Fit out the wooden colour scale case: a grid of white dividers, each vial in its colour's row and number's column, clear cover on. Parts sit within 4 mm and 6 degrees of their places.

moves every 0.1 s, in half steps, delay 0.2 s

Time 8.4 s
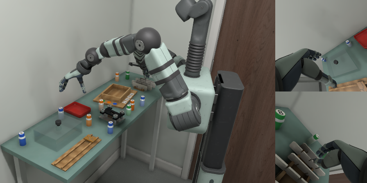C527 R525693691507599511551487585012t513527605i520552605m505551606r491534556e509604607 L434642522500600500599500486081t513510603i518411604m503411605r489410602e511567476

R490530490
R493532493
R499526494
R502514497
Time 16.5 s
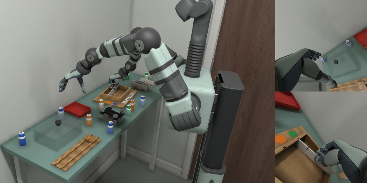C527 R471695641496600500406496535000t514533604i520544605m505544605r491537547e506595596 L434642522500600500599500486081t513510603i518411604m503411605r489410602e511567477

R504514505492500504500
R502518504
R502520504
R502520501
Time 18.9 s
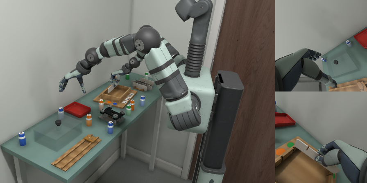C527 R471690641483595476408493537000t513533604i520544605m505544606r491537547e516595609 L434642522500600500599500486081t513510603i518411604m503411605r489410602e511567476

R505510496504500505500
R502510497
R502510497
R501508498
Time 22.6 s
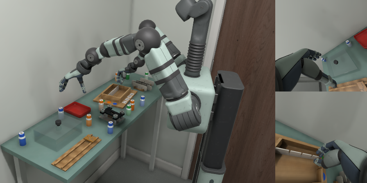C527 R481686650477597487436495576012t512527605i520552605m505551605r491534555e515586601 L434642523500600500599500486081t513510603i518411604m503411605r489410602e511567477

R543496530501538491500
R543498530501538491500
R541498529503538492500
R538498529503538492500
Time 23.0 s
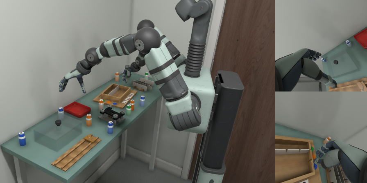C527 R491686658481598494463499593012t512527605i520552605m505551605r491534555e513585596 L434642522500600500599500486081t513510603i518411604m503411605r489410602e511567477

R538498529503538492500
R541498529504536491500
R541498529504536491500
R540498530504538491500
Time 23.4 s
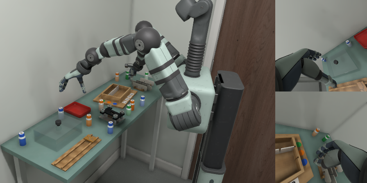C527 R498686664485599499487499599012t512527605i520552605m505551605r491534555e511586594 L434642522500600500599500486081t513510603i518411604m503411605r489410602e511567477

R540498530504538491500
R540500530504536491500
R539508528504536491500
R538514526505538489500
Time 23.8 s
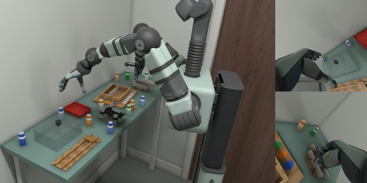C527 R507686671492600505514496599012t512527605i520552605m505551605r491534555e509589594 L434642522500600500599500486081t513510603i518411604m503411605r489410602e511567477

R531524522505538489500
R523532516507534490500
R516532509505526493500
R508526503503516495500
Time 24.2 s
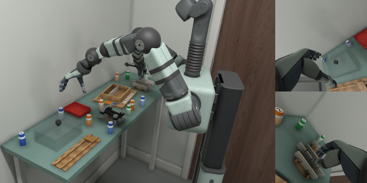C527 R515691678503600509543490590012t512527605i520552605m505551605r491534555e505599598 L434642522500600500599500486081t513510603i518411604m503411605r489410602e511567477

hold
R502502497
hold
hold
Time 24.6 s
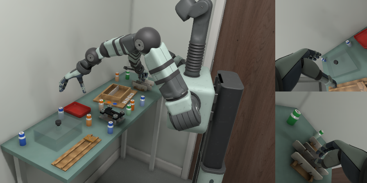C527 R517696679507599511552487584012t512527605i520552605m505551605r491534555e504604599 L434642523500600500599500486081t513510603i518411604m503411605r489410602e511567476

R499508494
R499518492499496502500
R499520494
R501516496
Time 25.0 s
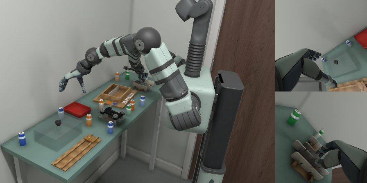C527 R516697678507599511551487585012t512527605i520552605m505551605r491534555e503605599 L434642522500600500599500486081t513510603i518411604m503411605r489410602e511567476

hold
R502500497
hold
hold
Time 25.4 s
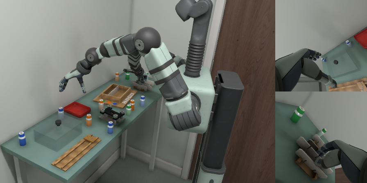C527 R516700678506599511550488586012t512527605i520552605m505551605r491534555e503606599 L434642523500600500599500486081t513510603i518411604m503411605r489410602e511567476

R501498498t500502500i500498500m500499500
Rt500506500i500495500m500496500
hold
Rt500506500i500495500m500495500
Rt500505500i500495500m500495500
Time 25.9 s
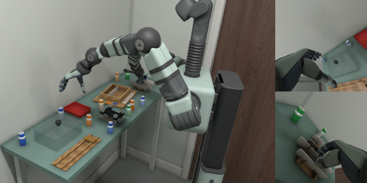C527 R516700678506599511550488586007t512530605i520549605m505549605r491534555e503606599 L434642522500600500599500486081t513510603i518411604m503411605r489410602e511567476

Rt500505500i499495500m500495500
Rt500503499i499498499m500499499
Rt501507497i499497498m500498498
Rt501512495i499495497m499496497r500500497
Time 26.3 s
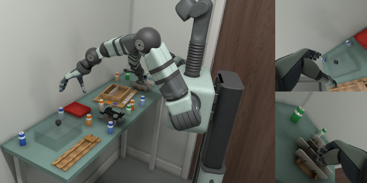C527 R516700678506599511550488586000t512533605i521546606m506546606r491534555e503606600 L434642522500600500599500486081t513510603i518411604m503411605r489410602e511567476

hold
R501496498
R502486497i498494498r500500498
R502472497r500500498e498488489
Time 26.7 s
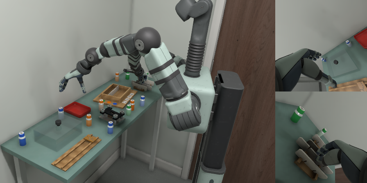C527 R516700678506599511550488586000t512534604i521545605m505546605r491534553e503606600 L434642523500600500599500486081t513510603i518411604m503411605r489410602e511567476

R501456498
R501446498r500500498
R499446492501492498500
R495452489501484498500r500501498
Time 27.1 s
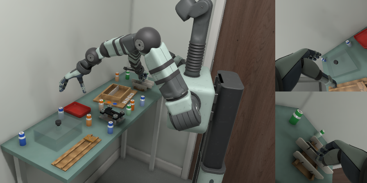C527 R516694678506599511550488586000t512534604i520545605m505546605r491534550e504601597 L434642522500600500599500486081t513510603i518411604m503411605r489410602e511567476

R488462482501474498500
R483470476500468497500
R479478471500464497500r500501499
R477486470500462497500
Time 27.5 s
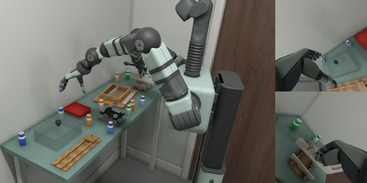C527 R515685676506599512540486591000t512534604i520545605m505546605r491535549e504595593 L434642522500600500599500486081t513510603i518411604m503411605r489410602e511567476

R476494468500462497500
R474496467498464499500
R474498467500464500500
R474498467500464500500
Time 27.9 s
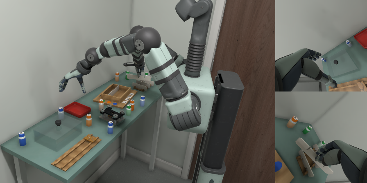C527 R509682670505599513514486598000t512534604i520545605m505546605r491535548e505591587 L434642522500600500599500486081t513510603i518411604m503411605r489410602e511567477

R474498467500464497500
R474498467500462497500e500494486
R474498467498462499500
R474498467497464498500
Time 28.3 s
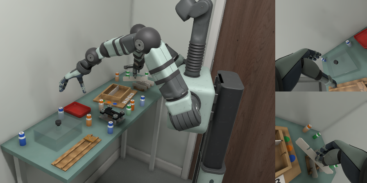C527 R503682663502599514487486598000t512534604i520545605m505546605r491535548e505588583 L434642522500600500599500486081t513510603i518411604m503411605r489410602e511567477

R474498467498464496500
R474498467500464497500
R474498467498464499500
R474498467497462498500
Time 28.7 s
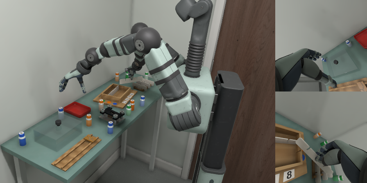C527 R497682657501599513460488591000t512534604i520545605m505546605r491535548e506586582 L434642522500600500599500486081t513510603i518411604m503411605r489410602e511567477

R476498468497462498500
R476498468497464498500
R474498467497464498500
R474498467497462498500
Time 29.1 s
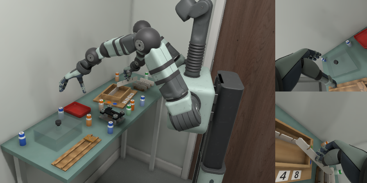C527 R491682649499599511434491574000t512534604i520545605m505546605r491535548e510582584 L434642522500600500599500486081t513510603i518411604m503411605r489410602e511567477

R474500467498462499500
R474504467498464496500
R476510468498464496500e495512514
R478514472497466498500e495516518
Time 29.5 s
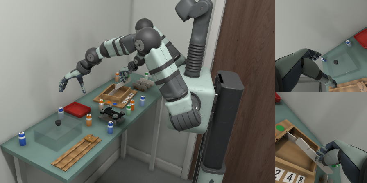C527 R485682643498600510418493556000t512534604i520545605m505546605r491535548e511581587 L434642522500600500599500486081t513510603i518411604m503411605r489410602e511567477

R487516481498476499500e493516517
R494516488498490499500
R499510494
hold
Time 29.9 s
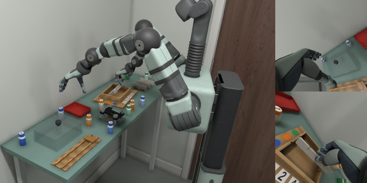C527 R481685638498600508407496536000t512534604i520545605m505546605r491535548e511584590 L434642522500600500599500486081t513510603i518411604m503411605r489410602e511567477

hold
hold
R502502497499500502500
R504506498495500504500
R505508496491500506500
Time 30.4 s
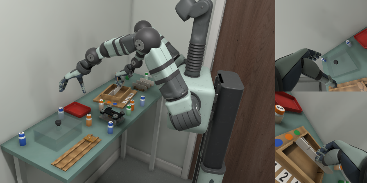C527 R480687637499600507407496535000t512534604i520545605m505546605r491535548e510585590 L434642522500600500599500486081t513510603i518411604m503411605r489410602e511567477

R504508498494500505500
R504510498498500503500
R502510497499500502500
R502508497
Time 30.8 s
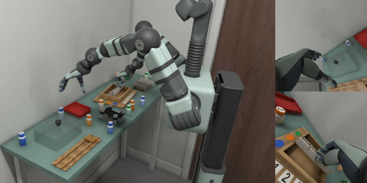C527 R480689637495600503407494536000t512534604i520545605m505546605r491535548e511587595 L434642523500600500599500486081t513510603i518411604m503411605r489410602e511567477

R502508497499500502500
R502510497
R501510498
R501510498
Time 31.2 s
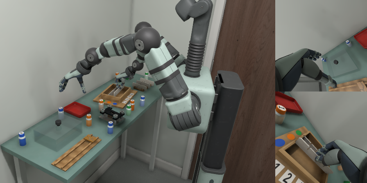C527 R480691637494600502407494536000t512534604i520545605m505546605r491535548e511588596 L434642522500600500599500486081t513510603i518411604m503411605r489410602e511567477

R501508498
R501508498
R502510497
R504510498
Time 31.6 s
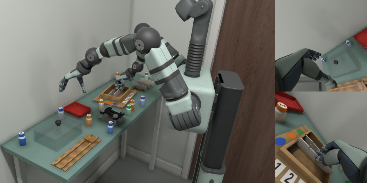C527 R480694637494600501407494536000t512534604i520545605m505546605r491535548e510590598 L434642522500600500599500486081t513510603i518411604m503411605r489410602e511567477

R503510500
R501508498t501509497r500501499
R502508497
R502506497
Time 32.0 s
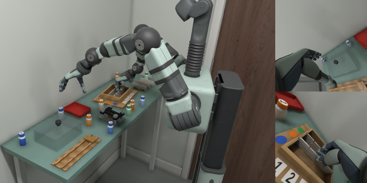C527 R481696637494600501407494536000t512534604i520545605m505546605r491535548e510592599 L434642522500600500599500486081t513510603i518411604m503411605r489410602e511567477

hold
hold
R501500498t501507498i499496499m500497499
R501502498t500502499i500499499m500499499
